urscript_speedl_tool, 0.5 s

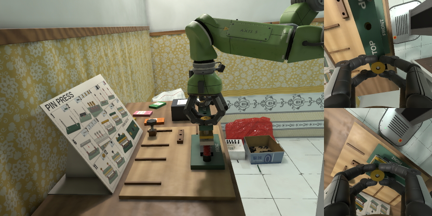R 125 272 822, 0 100 0, 49 0 -87, 5, tips 18 -12 130, 18 9 129, -18 9 129, -18 -9 129. L 104 272 664, 0 100 0, 93 0 -37, 3, tips 18 10 130, 18 -9 130, -18 -8 130, -18 9 130. Base. Camera 420, -3 31 95, 100 9 0

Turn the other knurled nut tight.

speedl(in_tool([-0.001, 0.000, 0.002, 0.00, -0.01, 2.14]), a=5) # right
rq_move(255) # right
set_thumb([0.001, 0.034, -0.021]) # right
set_index([0.000, -0.044, -0.030]) # right
set_middle([0.000, -0.045, -0.030]) # right
set_ring([0.000, 0.043, -0.029]) # right
speedl(in_tool([0.000, -0.001, 0.001, 0.00, -0.01, 2.13]), a=5) # left
rq_move(255) # left
set_thumb([0.000, -0.031, -0.021]) # left
set_index([0.000, 0.044, -0.030]) # left
set_middle([0.000, 0.042, -0.033]) # left
set_ring([0.000, -0.046, -0.033]) # left
set_base([0.000, 0.000, 0.000])
